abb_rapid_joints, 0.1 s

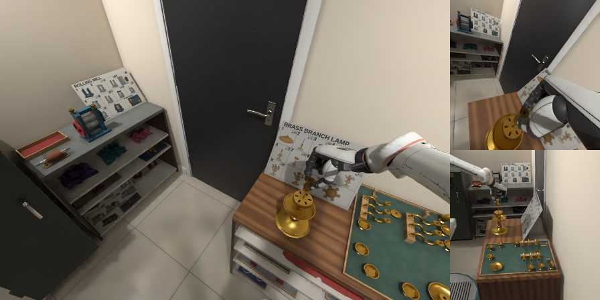R joints -5 -1 118 32 51 -75, 539 179 1060, -9 16 -98, 75 66 4, 3, tips 21 49 176, 22 83 177, 10 64 89, -15 60 80, -31 60 72. Torso joints 517. Base. Camera 12 201 1591, 63 40 -67, 53 -85 0
MoveAbsJ [-4.6,-0.7,118.0,32.2,51.0,-75.4], vmax, fine, tool0;
g_MoveTo 3.0;
Set_thumb [21.4,49.3,175.9];
Set_index [22.4,83.3,177.4];
Set_middle [9.6,63.9,89.3];
Set_ring [-14.5,60.2,79.8];
Set_little [-31.5,59.7,72.2];
Set_torso [517.3];
Set_base [0.0,0.0,0.0];

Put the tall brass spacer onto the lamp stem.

MoveAbsJ [-4.5,0.8,120.3,36.3,47.8,-78.8], vmax, fine, tool0;
g_MoveTo 0.0;
Set_thumb [22.5,62.4,171.9];
Set_index [24.4,70.5,173.1];
Set_middle [9.6,63.8,89.2];
Set_ring [-14.7,59.8,80.4];
Set_little [-30.9,59.7,72.0];
